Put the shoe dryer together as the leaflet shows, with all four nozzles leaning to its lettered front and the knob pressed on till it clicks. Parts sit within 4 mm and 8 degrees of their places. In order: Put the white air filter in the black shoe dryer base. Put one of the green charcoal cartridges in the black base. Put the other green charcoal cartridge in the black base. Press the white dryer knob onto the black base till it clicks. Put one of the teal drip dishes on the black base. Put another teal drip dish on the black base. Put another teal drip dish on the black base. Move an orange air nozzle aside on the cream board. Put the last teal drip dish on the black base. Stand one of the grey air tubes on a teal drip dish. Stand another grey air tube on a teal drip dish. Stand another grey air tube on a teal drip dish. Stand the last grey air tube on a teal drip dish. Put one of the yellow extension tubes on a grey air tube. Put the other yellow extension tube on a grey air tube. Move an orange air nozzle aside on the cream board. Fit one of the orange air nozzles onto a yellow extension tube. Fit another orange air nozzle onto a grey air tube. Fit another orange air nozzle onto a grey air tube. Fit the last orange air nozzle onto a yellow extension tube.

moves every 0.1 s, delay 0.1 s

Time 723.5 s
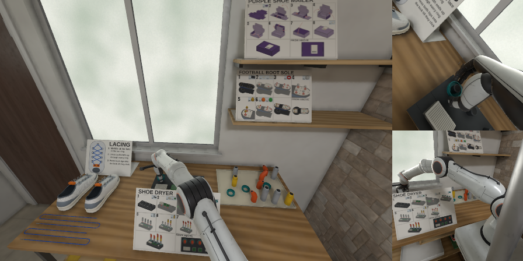C527 R438690440504600501466501594054t522526677i534600678m509603678r486561579l469560572e503594325

R517470497501501500500t500498500i500507500r500498510l501497508
R531475496500503500500l500499505
R547480496500506500500i500498500r500500505l500500504
R557482495500509500500t500501500r500500503l501500502
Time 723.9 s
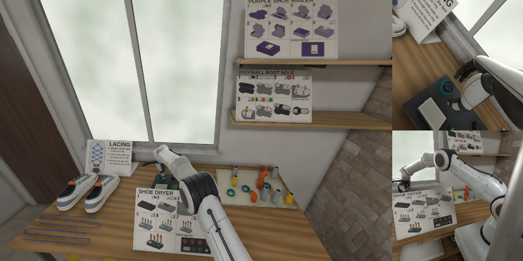C527 R445680440504600501468500595068t522521677i534611678m509610678r486558589l469556580e507584322

R563484493500513501500r500500503l501500502
R564486493499515501500l501500502
R563488493499515500500r500499502l500500502
R563488494499515499500l500499502
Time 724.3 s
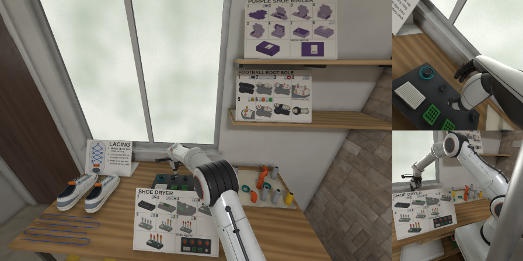C527 R471673438502600502486499599067t522522677i534610678m509610678r486558593l469557583e518568317

R565488494499516499500
R565490494499516499500l501499501
R565493494499516499500
R565495494499516499500
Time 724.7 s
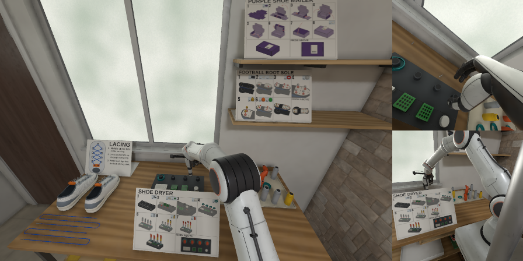C527 R498669435501600501509499600067t522522677i534610678m509610678r486557594l469555585e527560312

R564497494499515500500
R565498494500515500500
R565501494500516499500
R564502494499516499500
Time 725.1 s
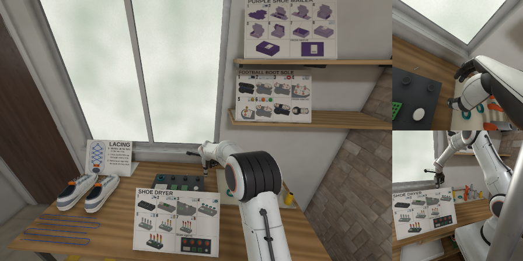C527 R526667433500600501531500595067t522522677i534610678m509610678r486557594l470555585e536555309

R565505494499516499500
R565506494500515499500
R565507494500516499500
R564507494499515500500
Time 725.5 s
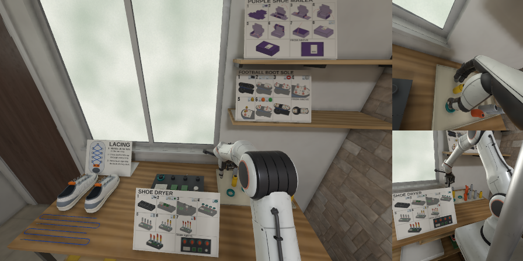C527 R553669431500600500553500585067t522522677i534610678m509610678r486557594l470555585e543555309

R562509495499513499500
R560510495500510499500
R551514495500507499500
R538516496500504499500
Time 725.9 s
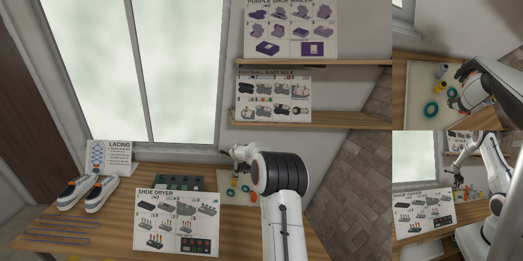C527 R580674429499600499568502573067t522522677i534610678m509610678r486557594l470555585e552557312

R521518498
R508517499
R501511499
hold
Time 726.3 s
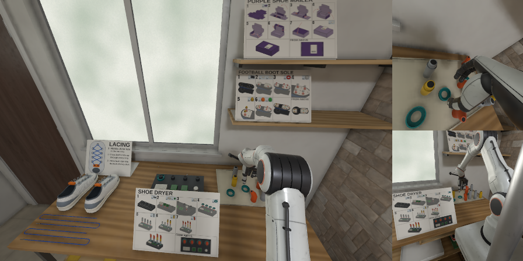C527 R591682428499600499570502571067t522522677i534610678m509610678r486557594l470555585e556561315

hold
hold
hold
hold
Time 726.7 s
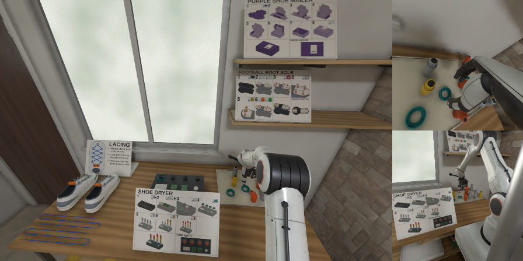C527 R591682428500600499570501571067t522522677i534610678m509610678r486557594l470555585e556561315

R499499500
hold
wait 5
R500508499
R500517499
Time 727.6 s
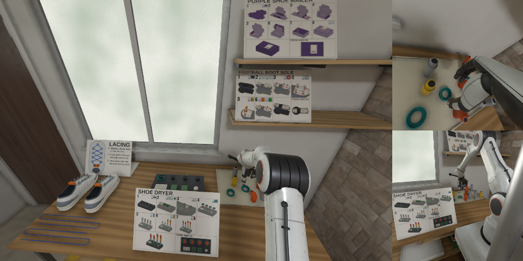C527 R590682428500600499570501571067t522522677i534610678m509610678r486557594l470555585e556562316

R500527499
R500531499
R500531499
R500527499
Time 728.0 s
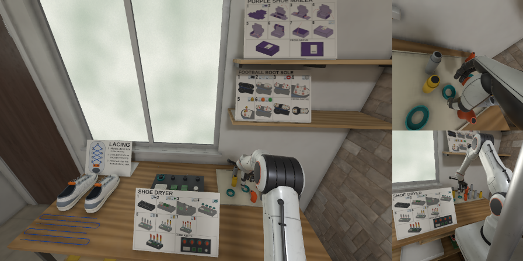C527 R590693428499600499570501571067t522522677i534610678m509610678r486557594l470555585e557566320

R500521499
R500515499
R500506500
R500501499
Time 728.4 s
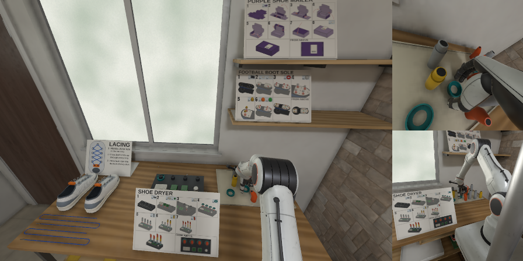C527 R590703428499600499570501571067t522522677i534610678m509610678r486557594l470555585e557571323

hold
hold
Rt500506500i500495500m500495500
hold
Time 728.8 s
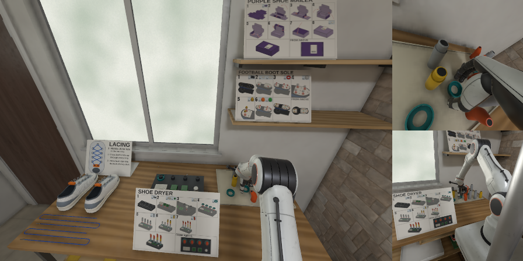C527 R590703428500600499570501571065t522523677i534609678m509610678r486557594l470555585e557571324

Ri500495500m500495500
Rt500506499i500495500m500495500
Ri500495500m500495500
Rt500505500i500495500m500495500
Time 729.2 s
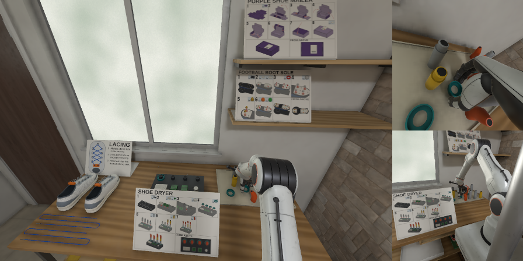C527 R590703428500600499570501571052t522529677i534603678m509603678r486557594l470555585e557571323

Rt499499500i500494500m500499500
Ri500495500
Rt500504499i499498499m500497499r500500499l500500499
Rt501511499i499497499m500495499r500500496l500501497
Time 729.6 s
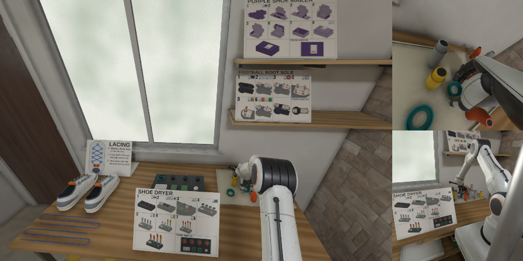C527 R591703428500600500570500571051t521528677i534599678m509602678r486557594l470555585e557571323

Rt501515498i499495499m500494498l501501496
Rt501513498r500500496l501501496
R500493499t501513498i499493499m500492498r500500496l501501496
R500480499r500500496
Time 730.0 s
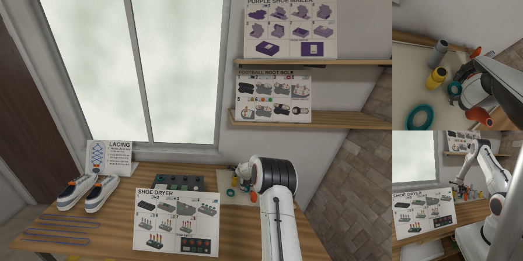C527 R590703428500600499570501571048t522531677i534599678m509602678r486557589l470556580e557571323

R499464499r500501496l500501497
R496451499r500501496l500501497
R488449500500500500500
R477453501m500493498r500501496l500501497
